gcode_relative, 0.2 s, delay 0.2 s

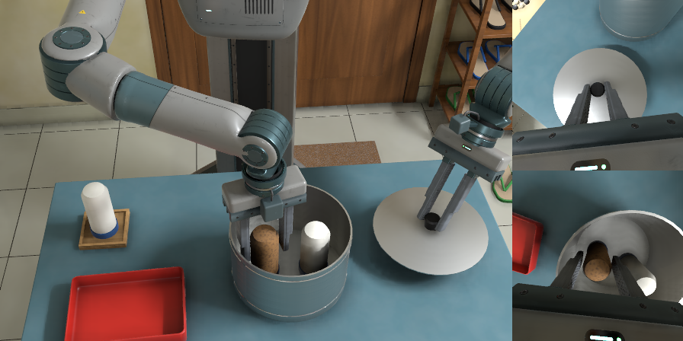R 621 101 83, 0 0 -100, -43 90 0, 60. L 519 404 73, 38 -32 -87, -64 -77 0, 29. Base. Camera 1306 169 965, -70 -8 -71, -10 99 -2

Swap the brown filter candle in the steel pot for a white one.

T1 G91 G1 X0.0 Y0.0 Z0.0 A-0.1 B0.0 C-23.9 S60.1
T2 G91 G1 X0.0 Y0.0 Z0.0 A0.0 B0.0 C0.0 S0.2
